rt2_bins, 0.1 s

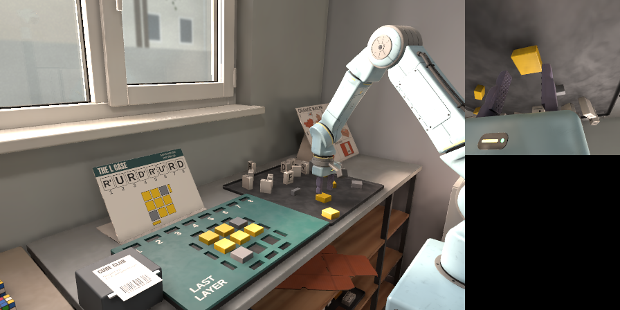R 517 -140 49, 0 0 -100, 16 99 0, 48. Camera 40 817 445, 65 -71 -26, -73 -68 1

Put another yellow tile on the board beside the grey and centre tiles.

0 128 128 125 128 128 129 85
